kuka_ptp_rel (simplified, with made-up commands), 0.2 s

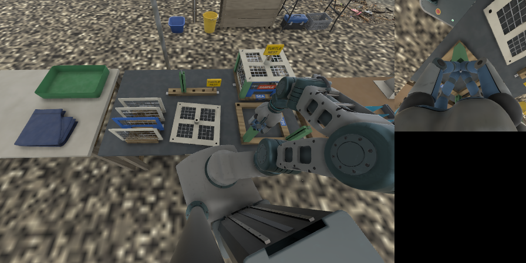R joints 105 -77 -24 148 0 54 -9, 189 -248 958, 3 -1 -100, 95 -31 3, 3, tips 0 -10 156, 11 0 156, 0 12 157, -11 0 155. Torso joints 583. Base. Camera -2 142 1533, 41 -15 -90, -34 -94 0

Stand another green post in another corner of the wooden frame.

PTP_REL {A1 1.34, A2 -1.69, A3 1.51, A4 0.00, A5 0.04, A6 -1.52, A7 0.31}
GRIP(0.0)
